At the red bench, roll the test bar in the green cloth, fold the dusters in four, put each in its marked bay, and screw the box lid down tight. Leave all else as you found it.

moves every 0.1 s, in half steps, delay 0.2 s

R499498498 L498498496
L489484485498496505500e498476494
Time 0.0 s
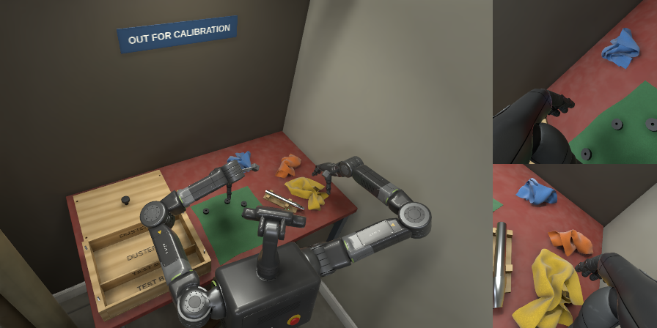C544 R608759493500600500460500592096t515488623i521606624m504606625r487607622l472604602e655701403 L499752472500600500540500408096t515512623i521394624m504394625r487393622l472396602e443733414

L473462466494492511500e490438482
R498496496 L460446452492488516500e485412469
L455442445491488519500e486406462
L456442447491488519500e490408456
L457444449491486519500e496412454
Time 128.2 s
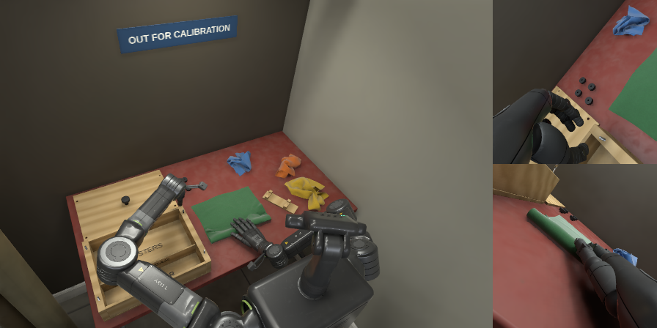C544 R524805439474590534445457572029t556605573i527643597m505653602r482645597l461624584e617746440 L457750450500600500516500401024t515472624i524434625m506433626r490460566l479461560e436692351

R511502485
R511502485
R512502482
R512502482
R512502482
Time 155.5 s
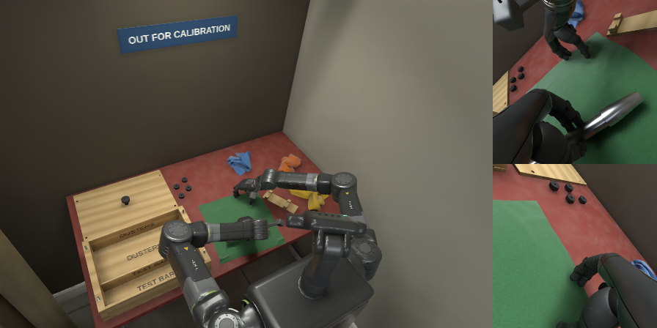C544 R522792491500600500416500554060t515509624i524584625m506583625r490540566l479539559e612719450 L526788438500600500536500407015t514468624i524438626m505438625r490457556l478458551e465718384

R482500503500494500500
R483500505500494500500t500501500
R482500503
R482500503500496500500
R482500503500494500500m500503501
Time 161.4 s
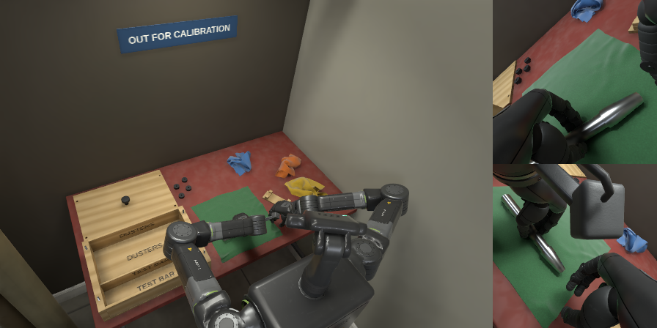C544 R559783453501600500424501565022t515528625i524565625m506565625r490540566l478539559e654714434 L522792445500600501549501413017t513470624i523438625m505438625r490457556l478458551e468721385

Lt500502500i500498500m500498500
Lt501506500i500493500m500494500r500501502l500501502
Lm501494500r500503504l500501503
Lr500502507l501502506
Lt501503500l500501504
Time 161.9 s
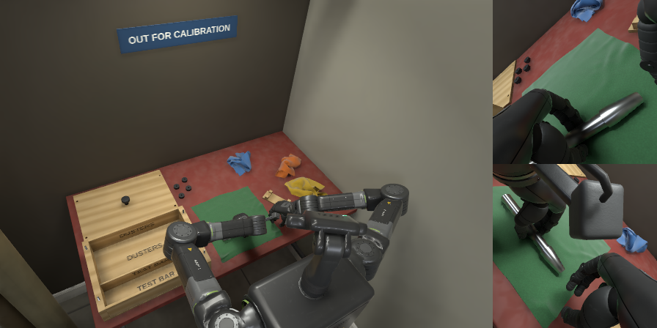C544 R559783453501600500424501565022t515528625i524565625m506565625r490540566l478539559e654714434 L522792445500600501549501413026t514474624i523433625m505433625r490458557l478459552e468721385

Lr500500504l500500502
Lr500500502l500500502
L499496498t501501501r500500502
R500498494 L497472499t501500501r500500502
R498500490 L496446495l501500501
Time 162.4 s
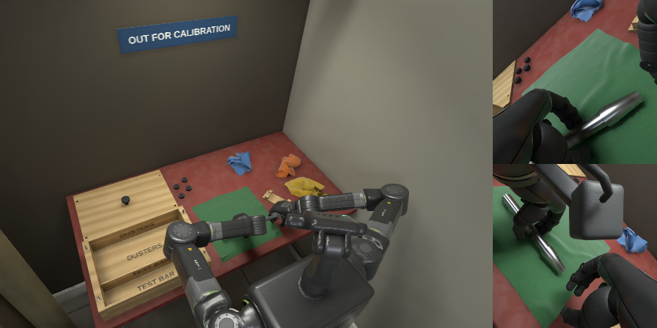C544 R559783453501600500424501565022t515528625i524565625m506565625r490540566l478539559e654714434 L522792445500600501549501413032t515478624i523430625m506430625r490459564l478460557e468721385

R497502488 L484444478500506500500t500499500
R496502486 L476460458498514501500l500500501
R498502486 L466478445498520501500e444474465
R497502488 L463490438500522500500t499499500l500501501e441478458
R499502487501500502500 L460496436500522500500
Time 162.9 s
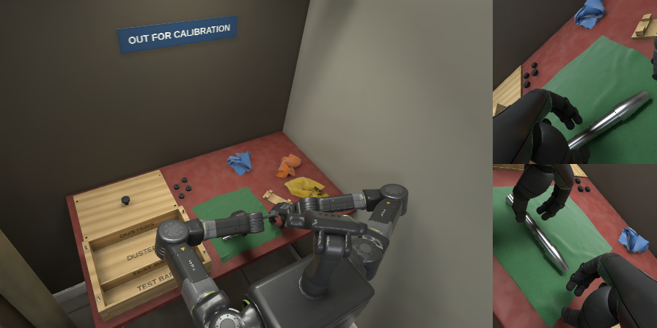C544 R559783451501600500424501565022t515528625i524565625m506565625r490540566l478539559e653714435 L519782440500600500544500410032t516477625i523430625m506430625r490459566l478460559e462716382

R499502487 L462498436499520498500
R499504487 L462498436497520499500
R497504488 L463500438498522501500
R497502488 L467510447500520500500e459496448
R497502488 L473524457500514500500e470502460
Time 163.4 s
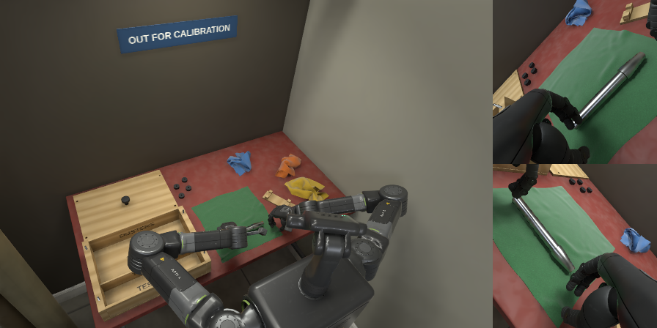C544 R558785448500600500424500565022t515528625i524565625m506565625r490540566l478539559e653715434 L509782424500600500526500403031t515476625i523430625m506430625r490459566l478461560e446712369

L485520474500508500500
hold
hold
hold
hold
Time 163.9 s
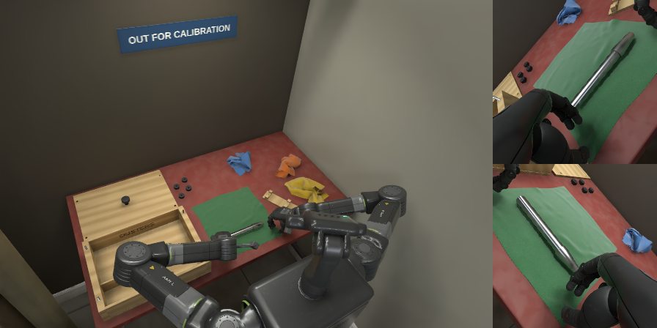C544 R558785447500600500424500565022t515528625i524565625m506565625r490540566l478539559e653716435 L504785417500600500516500401031t515476625i523430625m506430625r490459566l478461560e439712360

hold
hold
L497498499
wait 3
R500506496 L501506497t500495500i500504500m500505500
R500514496 L501516497
R499518498500502500500 L503520497t500498499i501500500m500501500
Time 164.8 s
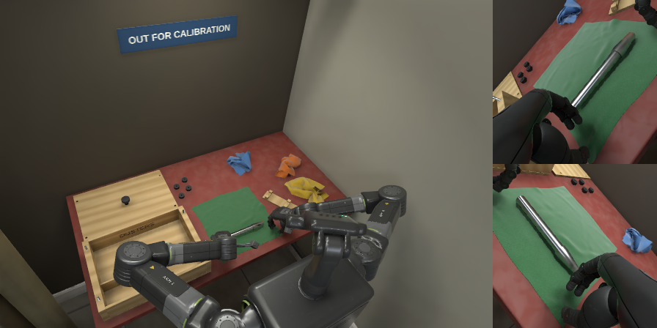C544 R558785447500600500424500565022t515528625i524565625m506565625r490540566l478539559e653716435 L504785417500600500517500401031t515476625i523430625m506430625r490459566l478461560e439712360

R499518498 L503520497t501493498i500502499m500502499r500500499l501500499
R499518498 L503518497t500499500i500502500m500501500r500501500l501500500
R498518496 L501518497
R499510498 L500512496
Lt500501500
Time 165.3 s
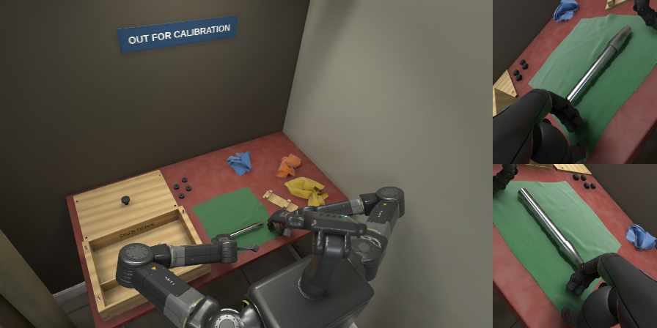C544 R558791446500600500424500565022t515528625i524565625m506565625r490540566l478539559e652718435 L505791417500600500517500401020t515470624i524434625m506435625r490460566l479461559e440716361

Lr500499500
hold
L499498498
hold
R499500498 L499502498
R499504498 L499504498
R499506498 L499504498
R499506498 L499506498
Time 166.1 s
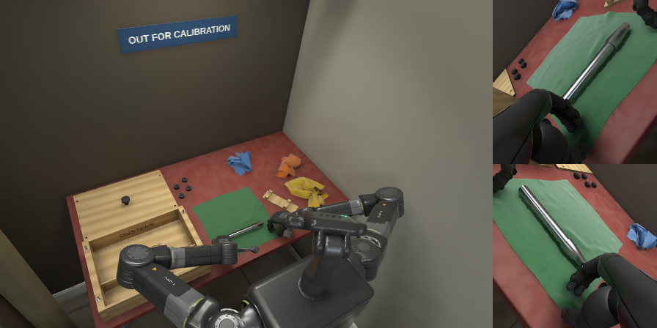C544 R558792446500600500424500565022t515529625i524565625m506565625r490540566l478539559e652719435 L505792416500600500517500401021t515471624i524435625m506435625r490460566l479461559e440717361

hold
hold
R499504498
Li500499500
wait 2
R498504501t500506500i500495500m500495500 L497504499t500496500i500504500m500505500
R496504502 L498504501
R494504502i500495500m500495500 L498504505i500504500m500505500
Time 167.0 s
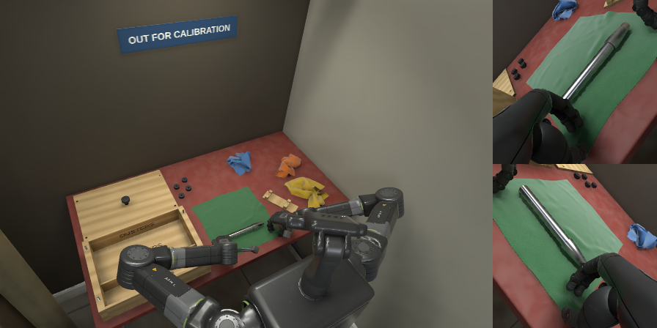C544 R558792446500600500424500565021t515529625i524565625m506565625r490540566l478539559e652719435 L505792416500600500517500401021t515471624i524435625m506435625r490460566l479461559e441718361

R495504504t501506500i500495500m500495500 L498504505t500496500i500504500m500505500
R493504505t501506500i500495500m500495500 L496504506i500504500m500505500
R493504505t501506500i500495500m500495500 L496504506t501496500i500504500m500505500
R493504505t501507499i500494500m500495500 L496504506t501496500i500504500m500505500
R493504505t500507499i500495500m500495500 L498504505t501496500i500504500m500505500
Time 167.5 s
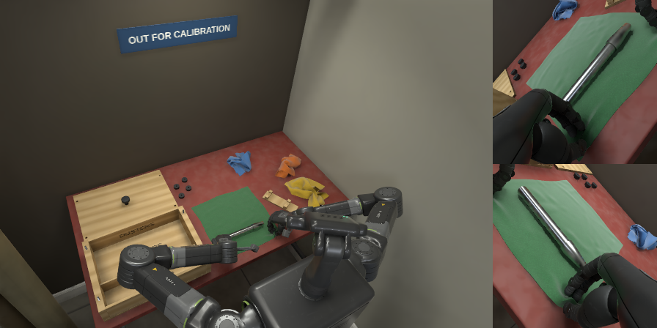C544 R557792447500600500424500565006t514535625i524557626m506557625r490540566l478539559e651719436 L505792418500600500517500401009t514466624i524442625m506443625r490460566l479461559e441718361

Rt500507500i500494500m500495500 L498504505t500496500i500504500m500505500
Rt500507500i500494499m500494500 Lt500496500i500504500m500505500
R500504500i500495499m500496499 Lt500496500i500504500m500505500
Rt501511496i498495498m499495497r500500499 Lt500495500i500505500
Rt501519494i497491497m499491496r500500497l501500497 Lt500499499i500505499m500501499
